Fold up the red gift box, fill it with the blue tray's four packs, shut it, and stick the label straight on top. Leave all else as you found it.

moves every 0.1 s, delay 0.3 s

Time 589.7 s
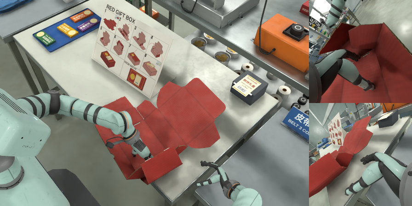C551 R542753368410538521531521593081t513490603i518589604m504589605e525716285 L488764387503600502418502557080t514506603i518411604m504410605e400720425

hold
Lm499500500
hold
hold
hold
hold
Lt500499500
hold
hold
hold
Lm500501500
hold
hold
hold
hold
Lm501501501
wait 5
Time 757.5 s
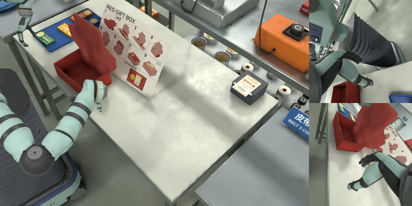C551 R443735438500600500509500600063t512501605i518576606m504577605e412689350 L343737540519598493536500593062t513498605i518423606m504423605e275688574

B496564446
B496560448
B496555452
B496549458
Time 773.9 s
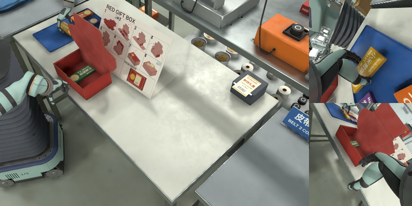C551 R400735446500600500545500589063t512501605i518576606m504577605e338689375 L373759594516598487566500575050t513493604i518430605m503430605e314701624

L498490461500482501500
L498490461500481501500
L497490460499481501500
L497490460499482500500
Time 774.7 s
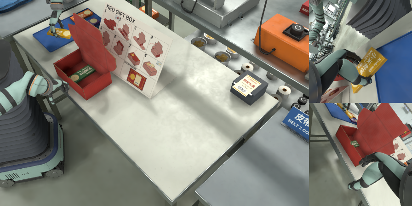C551 R400735446500600500545500589063t512501605i518576606m504577605e338689375 L372746564518598497524499597050t513493604i518431605m503430605e311700626

L504490461499482500500t501489500m500504500e519509486
L506490461499481500500e522510482
L508491461499481500500e526509479
L510492462500482500500e528509475
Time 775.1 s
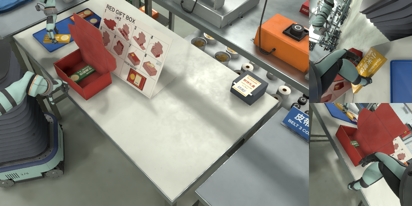C551 R400735446500600500545500589063t512501605i518576606m504577605e338689375 L372743550517599500499500600050t513493604i518431605m503430605e316701623

L513494462500482499500
L517495462500481499500
L520496462501481499500
L524498462501482498500
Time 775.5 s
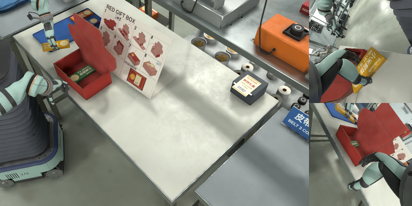C551 R400735446500600500545500589063t512501605i518576606m504577605e338689375 L377739530515599505468500595050t513493605i518431605m503430605e328705613

L529500463501482498500
L533502463502482497500
L526503472502486497500
L512501487501493498500
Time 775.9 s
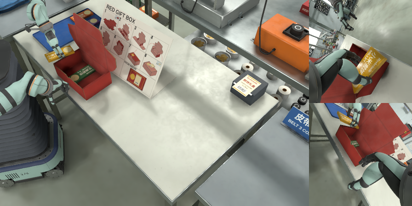C551 R400735446500600500545500589063t512501605i518576606m504577605e338689375 L386738513514598510443500582050t513493605i518431605m503430605e341707596

hold
hold
hold
hold
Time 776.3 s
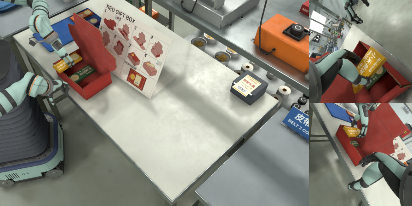C551 R400735445499600500545500589063t512501605i518576606m504577605e338689375 L397739501514598515428500569050t513493605i518431605m503430605e349707580

L516502507
L530507512
L526517511
L515527507
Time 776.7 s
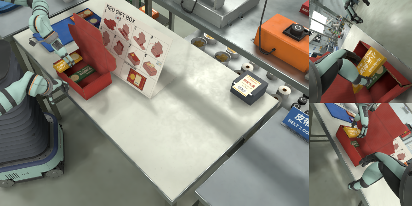C551 R400735446500600500545500589063t512501605i518576606m504577605e338689375 L397739502515598515428500569050t513493605i518431605m503430605e348708580

L505532504
L500532502
L498526501
L498518500
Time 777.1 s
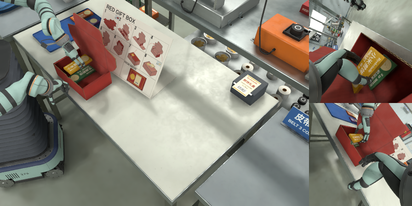C551 R400735446500600500545500589063t512501605i518576606m504577605e338689375 L407747506514598515428500569050t513493605i518431605m503430605e348709580

L499509501
hold
hold
hold
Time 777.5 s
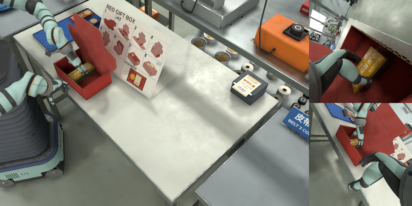C551 R400735446500600500545500589063t512501605i518576606m504577605e338689375 L407759506515598516428500569050t513493605i518431605m503430605e345714578

hold
hold
L498497501
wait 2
L499498500
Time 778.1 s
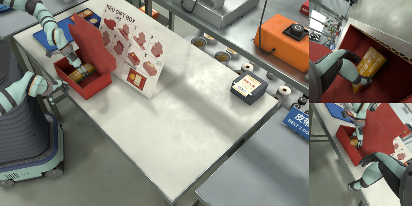C551 R400735446500600500545500589063t512501605i518576606m504577605e338689375 L408760506515598515428500569050t513493605i518431605m503430605e345715578

hold
Lt500491500i499505500m500503500
L499498501t500497500i500502500m500501500
Lt500501500i500499500m500499500
Lt500501500m500499500
Lt500502500i500498500m500498500
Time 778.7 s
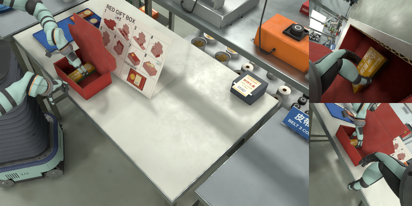C551 R400735446500600500545500589063t512501605i518576606m504577605e338689375 L407760506515598515428500569050t513493605i517430605m503430606e345715578

Lt500502500i500498500m500497500
Lt500505500i500494500m500494500
Lt500504500
Lt500501500
hold
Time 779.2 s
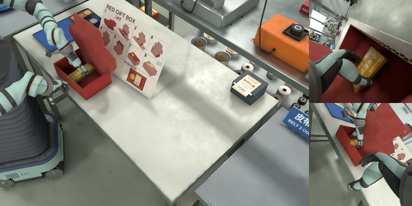C551 R400735446500600500545500589063t512501605i518576606m504577605e338689375 L408760506515598515428500569055t513496605i518428605m503428606e345715578

L499495501t499499500
L499478501
L498460501
L494453504
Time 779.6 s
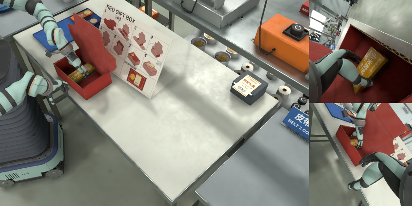C551 R400735446500600500545500589063t512501605i518576606m504577605e338689375 L408760506515598515428500569063t513499605i518423605m503423606e345715578

L490453509499501500500
L484456516499501499500
L478459523499501498500
L475461528499501497500
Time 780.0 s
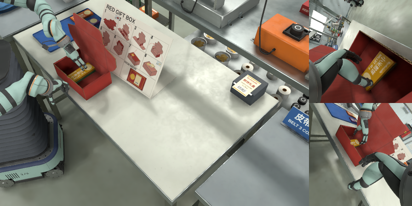C551 R400735446500600500545500589063t512501605i518576606m504577605e338689375 L407746507515598515428500569063t513499605i518423605m503423606e347709581

L475463531499501497500
L477466533499502498500
L478468536499502499500
L480472540499501499500
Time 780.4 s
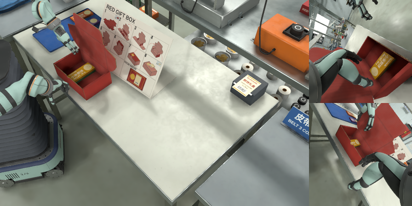C551 R400735446500600500545500589063t512501605i518576606m504577605e338689375 L399728516519597513429504571063t512499605i518423605m503423606e346702593

L483478544500500499500
L487486548
L491493551
L496501552e460499527
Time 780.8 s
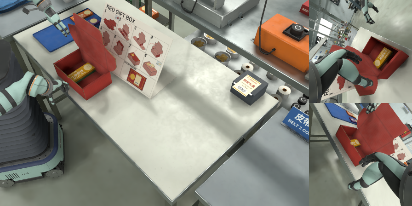C551 R400735446500600500545500589063t512501605i518576606m504577605e338689375 L390714531523597511431508572063t512499605i518423605m503423606e338694609

L501508551
L505514549501499501500
L507519547501498502500
L509522545501498502500
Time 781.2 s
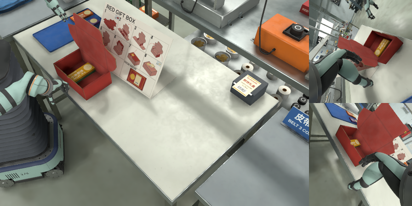C551 R400735446500600500545500589063t512501605i518576606m504577605e337689375 L386711553523597511431508572063t512499605i518423605m503423606e321690624

L511524544502498501500
L512526542502498501500
L513526541501498502500
L514527540501498502500
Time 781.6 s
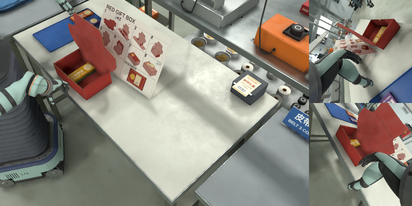C551 R400735446500600500545500589063t512501605i518576606m504577605e338689375 L389720574520597512430506571063t512499605i518423605m503423606e308692629

L514528539501498502500e502515495
L514528538501498502500e506516493
L513526535502498502500
L508515522
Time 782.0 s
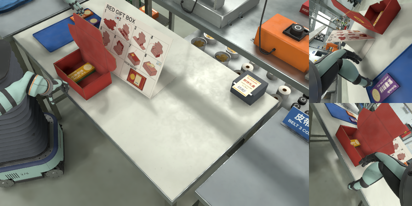C551 R400735446500600500545500589063t512501605i518576606m504577605e338689375 L395732592517598514428503569063t512499605i518423605m503423606e305696629

L502504506
hold
hold
hold
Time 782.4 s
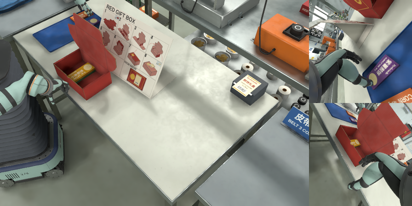C551 R400735446500600500545500589063t512501605i518576606m504577605e338689375 L401743607514598515426500567063t512499605i518423605m503423606e307701627

hold
hold
L500499499
hold
hold
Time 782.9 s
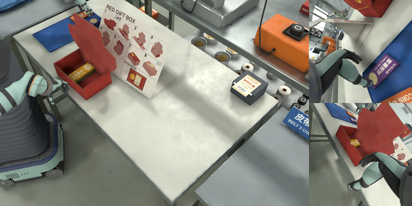C551 R400735446500600500545500589063t512501605i518576606m504577605e338689375 L401743606514598516426500567063t512499605i518423605m503423606e307701627

hold
L499517501
L500534501
L500535501
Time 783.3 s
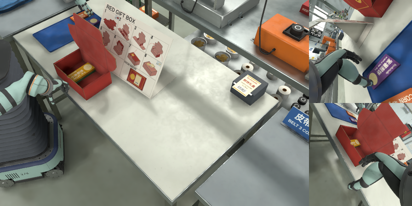C551 R400735446500600500545500589063t512501605i518576606m504577605e338689375 L401743606514598516426500567063t512499605i518423605m503423606e307701627

L499528500
L499524500
L499519500
L499511499
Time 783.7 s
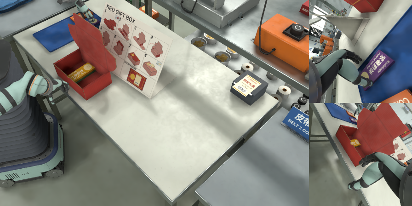C551 R400735446500600500545500589063t512501605i518576606m504577605e338689375 L401756607514598516426500567063t512499605i518423605m503423606e307707624

hold
hold
hold
Lt500496500i500505500m500504500
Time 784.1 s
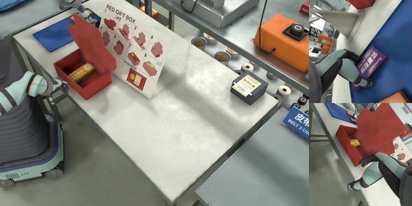C551 R400735446500600500545500589063t512501605i518576606m504577605e338689375 L401763607514598516426500567063t512499605i518423605m503423606e307711622

hold
Li500505500m500505500
Lt500497500i500505500m500505500
Lt500496500i500505500m500505500
Lt500501500i500499500m500505500
Lt500498500i500501500m500501499
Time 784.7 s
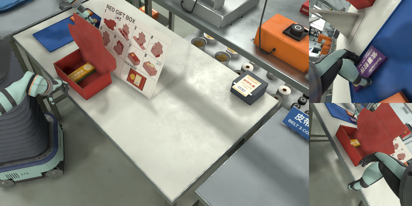C551 R400735446500600500545500589063t512501605i518576606m504577605e338689375 L401763606514598516426500567056t513496605i518427605m503426606e307711622

Lt500492500i500504500m500501499
Lt501487500i500507500m500502499
hold
L499490500t500489499i500508499m500505499
L499476500
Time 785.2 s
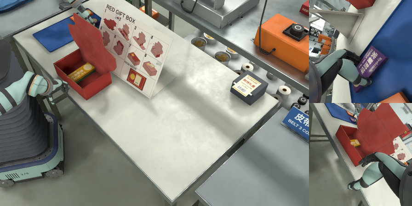C551 R400735446500600500545500589063t512501605i518576606m504577605e338689375 L401763606514598516426500567053t513495605i518430605m503429605e307711622

L496469493
L490472478499500501500m500504500
L485479466498499501500
L481486459499499501500
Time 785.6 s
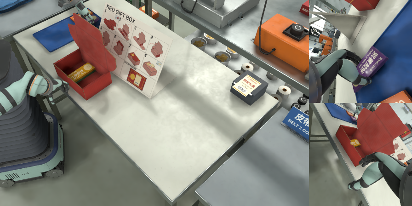C551 R400735446500600500545500589063t512501605i518576606m504577605e338689375 L401759607514598516426500567050t513493605i518431605m503430605e307709623

L479490456499499502500
L478490456498499502500
L476490456498499502500
L476490456498499502500
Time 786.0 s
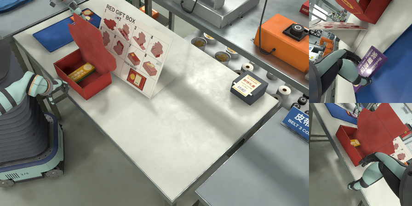C551 R400735446500600500545500589063t512501605i518576606m504577605e338689375 L394749591513598515425499566050t512494604i518431605m503430605e305705626

L477489456e506509493
L478489456498499501500
L479489455
L481489453499500501500
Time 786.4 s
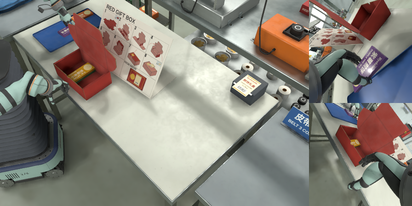C551 R400735446500600500545500589063t512501605i518576606m504577605e338689375 L384746571510599513424499565050t512494604i518431605m503430605e305706626

L485489453
L490490452
L496491451
L503493451500501500500
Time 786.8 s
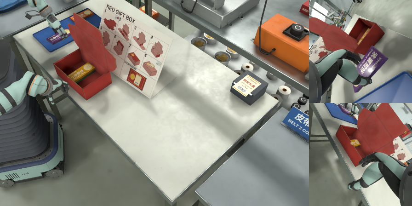C551 R400735446500600500545500589063t512501605i518576606m504577605e338689375 L376741551509599512423499564050t512494604i518431605m503430605e311710621

L510494452500502499500
L516496454500503498500
L522498457501503498500e529504458
L528499461501502498500
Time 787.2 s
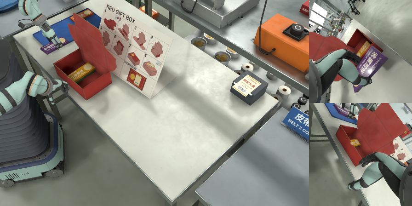C551 R400735446500600500545500589063t512501605i518576606m504577605e338689375 L376738529509599513424499565050t512494604i518431605m503430605e326714608

L532500464501502498500
L535501466501503497500
L527501475501502497500
L512500489500501498500
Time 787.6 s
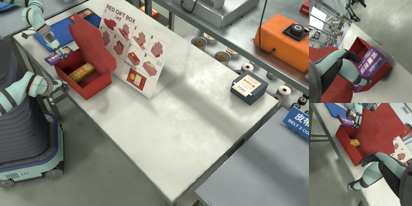C551 R400735446500600500545500589063t512501605i518576606m504577605e338689375 L387738511512598514426499567050t512494604i518431605m503430605e340715590

hold
hold
hold
hold
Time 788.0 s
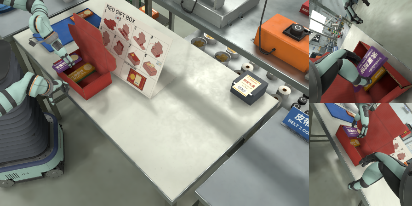C551 R400735445499600500545500589063t512501605i518576606m504577605e338689375 L397739501514598516428499569050t512494604i518431605m503430605e346713578

L500499501
hold
L499498502
Lt502489500
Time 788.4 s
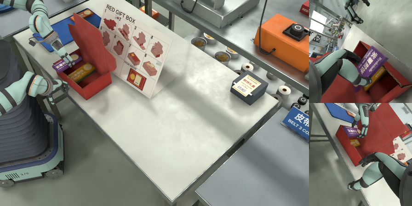C551 R400735446500600500545500589063t512501605i518576606m504577605e338689375 L397739502515598515428500569050t512494604i518431605m503430605e346713578

hold
hold
L514502506
L527506510
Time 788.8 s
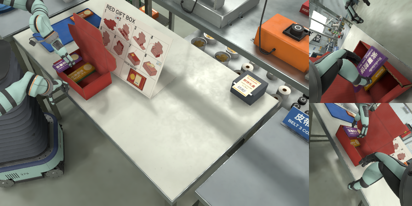C551 R400735446500600500545500589063t512501605i518576606m504577605e338689375 L397739502515598515428500569050t513494605i518431605m503430605e346713578

L525514510
L516522507t499489500
L506526504
L500526501
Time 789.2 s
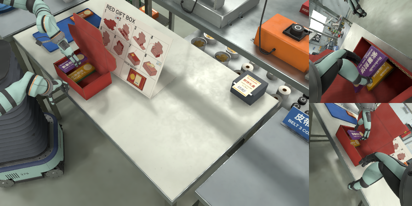C551 R400735446500600500545500589063t512501605i518576606m504577605e338689375 L404742504514598515428500569050t514494605i518431605m503431605e347712578

L499521500
L499515500
L498508501
hold
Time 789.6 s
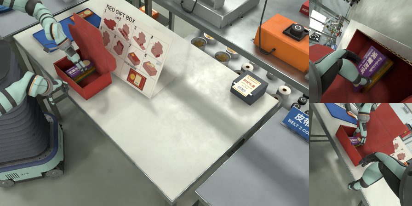C551 R400735446500600500545500589063t512501605i518576606m504577605e338689375 L408753506514598515428500569050t513494605i518431605m503431605e345716577

L499498501
hold
hold
hold
hold
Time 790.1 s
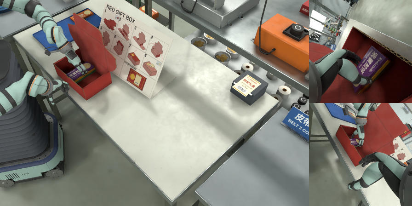C551 R400735446500600500545500589063t512501605i518576606m504577605e338689375 L407757506515598515428500569050t513494605i518431605m503431605e343718577

L498497500
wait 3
Lt500494500i500503500m500502500
Lt499500500i500501500m500501500
Lt500501500i500499500m500499500
Lt500501500i500498500m500498500
Lt500501500i500497500m500497500
Lt500502500i500497500m500497500
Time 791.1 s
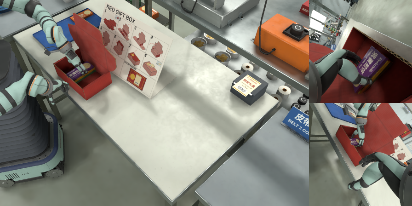C551 R400735446500600500545500589063t512501605i518576606m504577605e338689375 L407757506515598515428500569052t512495605i518430605m503430606e343717577

Lt500503500i500497500m500497500
L499499501i500495500m500495500
Lt500501500
Lm500498500
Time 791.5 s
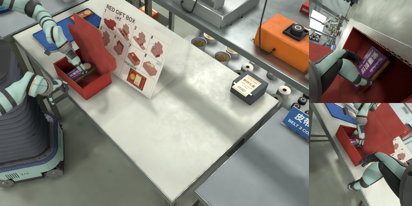C551 R400735446500600500545500589063t512501605i518576606m504577605e338689375 L407757506515598515428500569057t512497605i518427605m503427605e343717577

L499487501
L499468501
L492460507500502500500
L482466519500503500500
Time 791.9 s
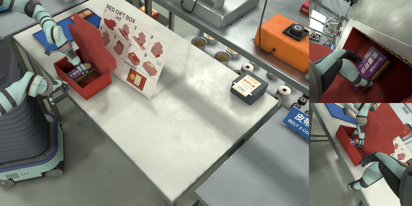C551 R400735446500600500545500589063t512501605i518576606m504577605e338689375 L407756506514598515428500569063t512499605i518423605m503423606e343717577

L474475530500504500500
L469484537500505500500
L467490540500506500500
L468491542500506500500
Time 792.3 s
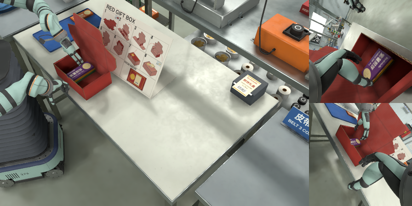C551 R400735445500600500545500589063t512501605i518576606m504577605e338689375 L403742511516598515430500571063t512499605i518423605m503423606e345713583

L470492543500505500500
L472494544500504501500
L474495546501503501500
L477495548501503500500
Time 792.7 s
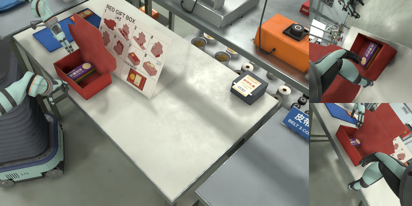C551 R400735446500600500545500589063t512501605i518576606m504577605e338689375 L389737528518598513436502577063t512499605i518423605m503423606e335712601

L481497550
L485499551500501501500e457483528
L489500551500501501500e459483523
L493501552e462481519
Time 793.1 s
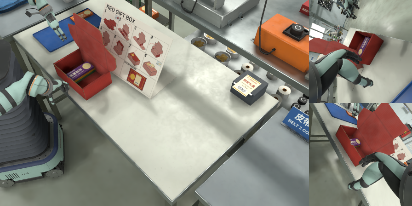C551 R400735446500600500545500589063t512501605i518576606m504577605e338689375 L379735548519597512440501580063t512499605i518423605m503423606e318706619

L497502551501499500500
L502503551501498500500
L505504551501498501500
L507504551500498501500
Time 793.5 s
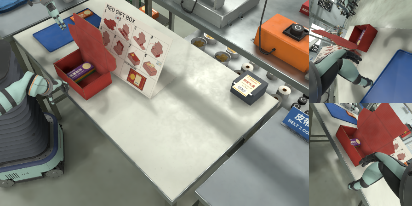C551 R400735446500600500545500589063t512501605i518576606m504577605e338689375 L375736571518598512441501581063t512499605i518423605m503423606e300698630

L509505550500497500500
L511506549501497500500
L512506549501497500500
L513505548
